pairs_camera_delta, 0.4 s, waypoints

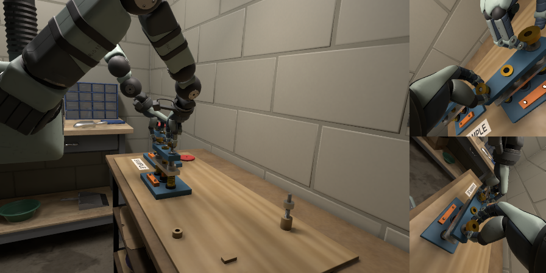R -101 20 786, -7 98 20, -35 -21 91, 22, tips 13 20 104, 20 55 105, 5 55 105, -9 36 47. L -162 7 899, -5 98 18, -88 4 -47, 22, tips 13 -22 104, 20 -56 105, 5 -57 105, -8 -36 47. Base. Camera 353, 6 -98 -19

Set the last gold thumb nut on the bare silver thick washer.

R: position x=+0 y=+4 z=+1 grip=-15 thumb thumb_x=+1 thumb_y=+14 thumb_z=-3 index index_x=-1 index_y=-7 index_z=-2 middle middle_x=+0 middle_y=-7 middle_z=-3 ring ring_x=+0 ring_y=+0 ring_z=+0 | L: position x=+0 y=+1 z=+1 rotation rx=+0.0 ry=-0.1 rz=+0.1 grip=-15 thumb thumb_x=+1 thumb_y=-14 thumb_z=-4 index index_x=-1 index_y=+7 index_z=-2 middle middle_x=+0 middle_y=+7 middle_z=-2 ring ring_x=+0 ring_y=+0 ring_z=+0 | base forward=+0 left=+0 turn_left=+0.0
